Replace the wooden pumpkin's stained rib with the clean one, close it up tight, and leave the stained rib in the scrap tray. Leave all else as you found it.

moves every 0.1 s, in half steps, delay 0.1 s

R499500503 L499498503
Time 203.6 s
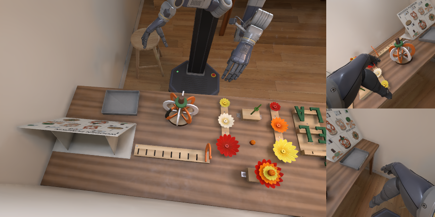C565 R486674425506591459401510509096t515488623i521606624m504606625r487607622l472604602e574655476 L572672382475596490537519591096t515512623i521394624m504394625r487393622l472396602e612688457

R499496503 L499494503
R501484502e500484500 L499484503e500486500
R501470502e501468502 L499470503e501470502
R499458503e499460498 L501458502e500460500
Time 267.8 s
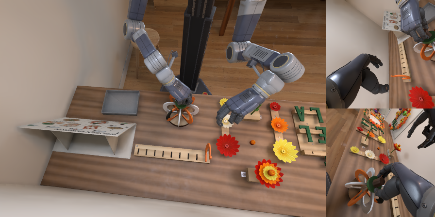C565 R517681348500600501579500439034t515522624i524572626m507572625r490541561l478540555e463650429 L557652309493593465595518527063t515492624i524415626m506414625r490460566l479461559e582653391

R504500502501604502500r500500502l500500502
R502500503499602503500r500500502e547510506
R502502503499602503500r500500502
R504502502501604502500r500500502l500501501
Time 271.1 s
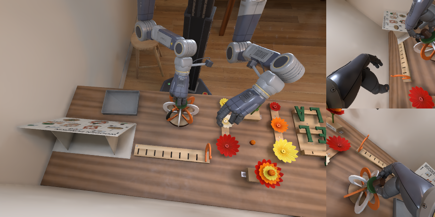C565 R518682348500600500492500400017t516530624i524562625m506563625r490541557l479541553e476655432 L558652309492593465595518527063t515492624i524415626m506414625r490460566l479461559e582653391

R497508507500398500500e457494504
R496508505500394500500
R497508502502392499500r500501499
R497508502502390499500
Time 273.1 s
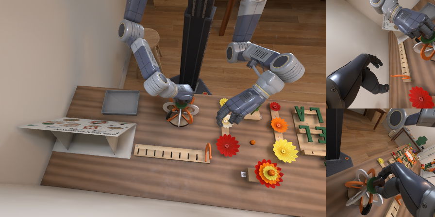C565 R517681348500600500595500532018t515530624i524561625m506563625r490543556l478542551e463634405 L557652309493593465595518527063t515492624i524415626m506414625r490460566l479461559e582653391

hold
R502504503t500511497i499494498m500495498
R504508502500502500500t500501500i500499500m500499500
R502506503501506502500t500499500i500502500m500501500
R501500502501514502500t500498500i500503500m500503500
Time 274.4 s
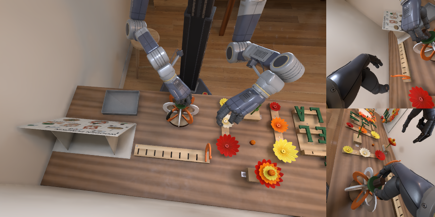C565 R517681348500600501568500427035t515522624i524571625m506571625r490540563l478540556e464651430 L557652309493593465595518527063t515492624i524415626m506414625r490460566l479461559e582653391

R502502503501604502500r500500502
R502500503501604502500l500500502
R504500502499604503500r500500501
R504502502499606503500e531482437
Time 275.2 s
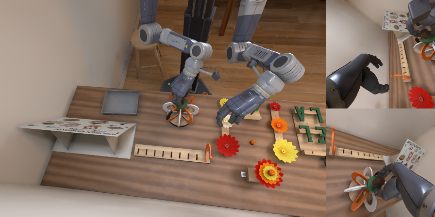C565 R518681348501600499424500435035t515522624i524571625m507572625r490540566l478540559e482651422 L557652309493593465595518527063t515492624i524415626m506414625r490460566l479461559e582653391

R499498503501556502500
R500498504501520502500
R498498504
hold
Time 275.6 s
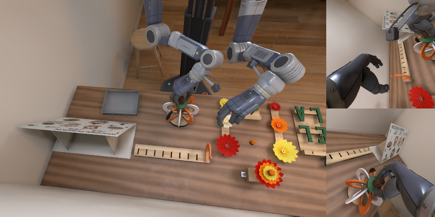C565 R518681348500600500407499464035t515522624i524571625m507572625r490540566l478540559e491645414 L558652309493593465595518527063t515492624i524415626m506414625r490460566l479461559e582653391

hold
hold
Rt500505500i500496500m500496500
hold
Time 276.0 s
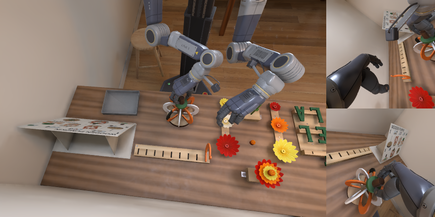C565 R518681348500600500407500464035t515522624i524571625m507572625r490540566l478540559e491645414 L558652309493593465595518527063t515492624i524415626m506414625r490460566l479461559e582653391

Ri500496500m500496500
Rt500504500i500496500m500496500
Rt500504500i500496500m500496500
Rt500504500i500495500m500496500
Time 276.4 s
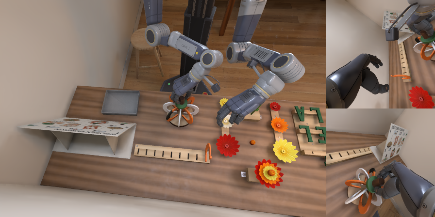C565 R518681348500600500407500464023t515528624i524566625m507566625r490540566l478540559e491645414 L558652309493593465595518527063t515492624i524415626m506414625r490460566l479461559e582653391

Rt500499500i500501500m500495500
Rt501506498i499497499m500498499l501500500
Rt501514496i499493498m499495498r500500497l501500498
Rt501516496i499492498m499494497
R499502503499488498500t501514496r500500497l501500497
R499506503501464497500i499492498m500493497r500500497
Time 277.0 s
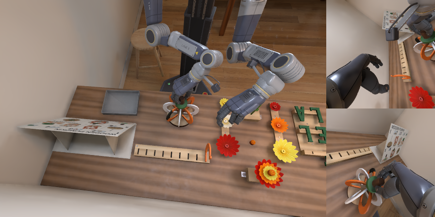C565 R518681348500600500407500463019t515530624i524565625m506564625r490540563l479540557e490646415 L558652309492593465595518527063t515492624i524415626m506414625r490460566l479461559e582653391

R499508503502436499500t502514496i499491498r500500497l500500498
R498508504500410500500t502516495i498490497m500492497r500500497l500500498
R499508506499394498500t502518494i498489497r500500497l500500498e436534570
R500508504500390500500t502519493m500492497l500501498
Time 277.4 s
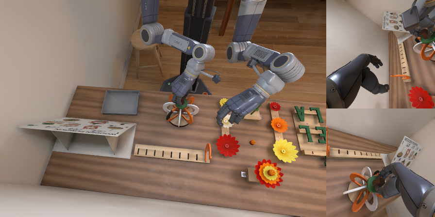C565 R517682348500600500440500420018t515531624i524565625m506563624r490540560l479540554e478652426 L557652309492593465595518527063t515492624i524415626m506414625r490460566l479461559e582653391

R500506504500390500500t501519494r500501498l500501498
R500506504500392500500l500501498
R502506503499396498500
R502506503499402498500r499501499l500501499
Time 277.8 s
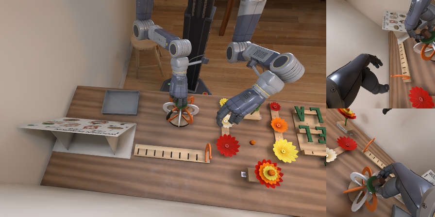C565 R517682348499600500517500401018t515531624i524565625m506563624r491541558l478541552e470655436 L557652309493593465595518527063t515492624i524415626m506414625r490460566l479461559e582653391

R504502502499416498500
R504494502502442499500
R502484503502468499500r500501499
R502476503500486500500t502514496i499491497m500494498
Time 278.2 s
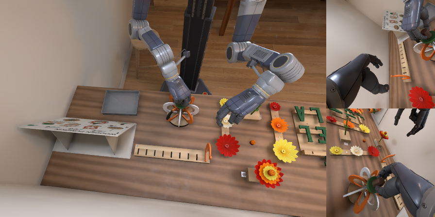C565 R517681347500600500563500422018t514531624i524564625m506563624r490541557l478542551e466653432 L557652309493593465595518527063t515492624i524415626m506414625r490460566l479461559e582653391

R500478504t502513497i499492498m500495499r500502499
R499486503e490494492
Rt501513496
hold
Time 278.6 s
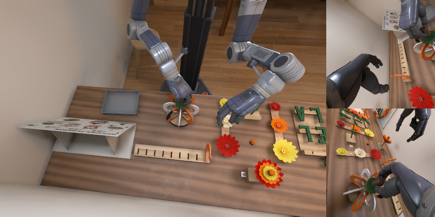C565 R518677348500600500567500426018t515531624i524565626m506563625r490543556l478542551e464652430 L558652309492593465595518527063t515492624i524415626m506414625r490460566l479461559e582653391

hold
R492476503497504499500
R482458505493512497500
R452486507484528494500
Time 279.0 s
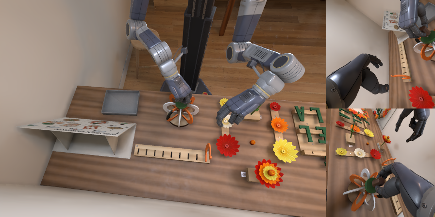C565 R517675348500600499566499425018t515531624i524565626m506563625r490543556l478542551e464651430 L557652309493593465595518527063t515492624i524415626m506414625r490460566l479461559e582653391

R423528509478544492500
R412558511481552493500t501515496i498490497m500494498
R416576509492552495500t501517494i498489496m500493497
R424590504506548498500t501519494i498488496m500492497
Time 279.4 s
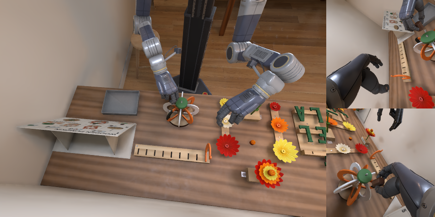C565 R502679348503599486541486410018t515531624i524565626m506563625r490543556l478542551e471658449 L557652309493593465595518527063t515492624i524415626m506414625r490460566l479461559e582653391

R431596499514544500500
R438594500519538500500
R449586502517532501500
R466574503511520502500
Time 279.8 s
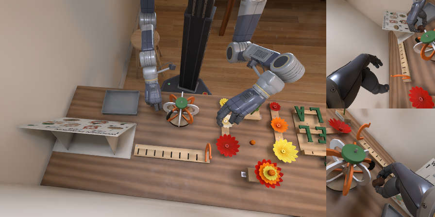C565 R487700348501600494509494401018t515531624i524564625m506563625r490543556l478542551e476659454 L557652309493593465595518527063t515492624i524415626m506414625r490460566l479461559e582653391

R486566504506510501500
R495556503
R498548501t502516495i498490497m500494498
R499538503t501513496i498492497m500495498
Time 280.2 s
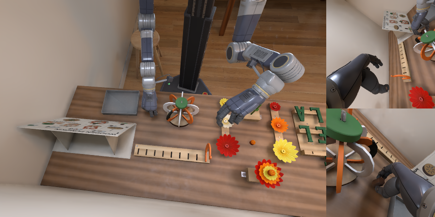C565 R482715349500600500499500400018t515531624i524564625m506563625r490543556l478542551e475659452 L557652309493593465595518527063t515492624i524415626m506414625r490460566l479461559e582653391

R499526503
R501512502
hold
hold
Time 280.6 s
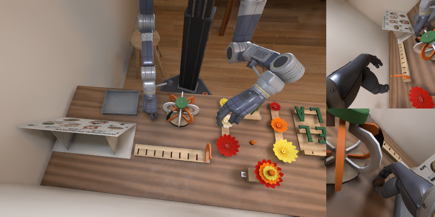C565 R482721348500600500499500400018t515530624i523565625m506563625r490543556l478542551e475659452 L557652309493593465595518527063t515492624i524415626m506414625r490460566l479461559e582653391

hold
hold
Rt501507498i499496499m500498499 L481508522502496503500t500506500i500494500m500494500
Rt500499500i500499500m500499500 L457516544506492506500
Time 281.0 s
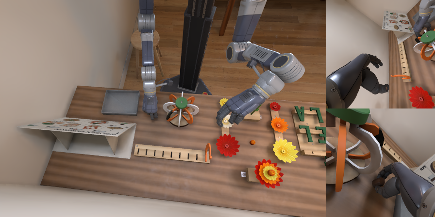C565 R482721348500600500499500400019t515530624i523565625m506563625r490543556l478542551e475659452 L556653310492594466594519529065t515493624i524413626m506413625r490460566l479461559e581654393

Rt500499500i500501500m500501500 L436524563509490506500
R499496503t500498500i500503500m500503500 L423530576512486507500
R499478503t500497500i500504500m500504500 L415532583517484504500
R499460503t500492500i500508500m500509500r500499502l500499501 L414534584522484500500
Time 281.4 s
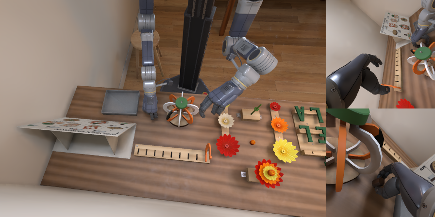C565 R482719349500600500499500400024t515527624i524568625m506566625r490543556l478542551e475659452 L539659326491596474590519540074t515498624i524409626m506409625r490460566l479461559e580658408

R498450501t500491500m500509500r500500504l500500503 L414534581528484496500
R498448501r500499504l501498505 L415536579531484492500
R493446500496498500500i500502500r500497504l500499503 L429544567528486492500
R484442501489494502500r500497504l501498504 L447554551522488493500
